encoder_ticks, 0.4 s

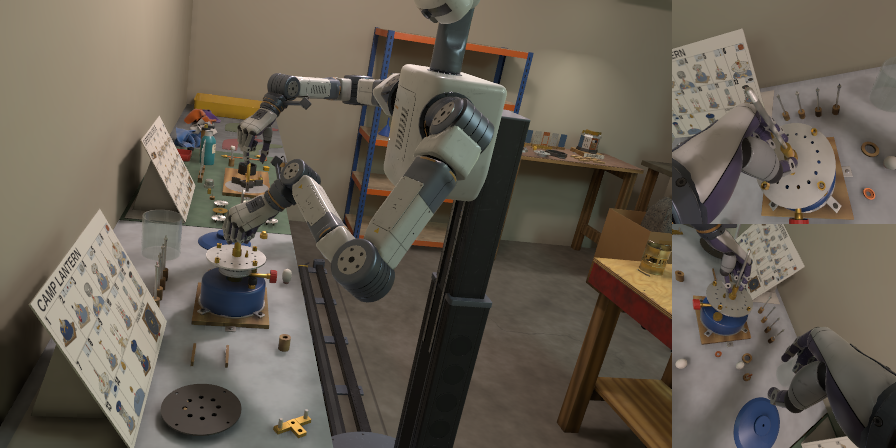R joints 47 81 -51 125 86 -54 -4, 444 -275 1133, 0 0 -100, 71 71 0, 27, tips 15 18 124, 15 76 125, 6 44 75, -10 40 67, -21 39 60. L joints 32 23 -63 118 4 -89 93, 475 5 1003, 10 -34 -93, -95 -32 1, 12, tips 15 -27 124, 15 -67 125, 6 -43 74, -10 -40 66, -22 -39 59. Torso joints 862. Base. Camera 513 1326 1538, -19 -92 -33, -98 14 15
2587,2966,1470,3470,3022,1430,2006,27,15,18,124,15,76,125,6,44,75,-10,40,67,-21,39,60,2416,2314,1329,3385,2099,1040,3110,12,15,-27,124,15,-67,125,6,-43,74,-10,-40,66,-22,-39,59,862,0,0,2048

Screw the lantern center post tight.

2587,2966,1470,3469,3022,1431,2006,27,15,17,124,15,76,125,6,44,75,-10,40,67,-21,39,60,2418,2311,1326,3382,2096,1035,3108,6,15,-32,124,15,-63,125,6,-43,74,-10,-40,66,-21,-39,58,862,0,0,2048
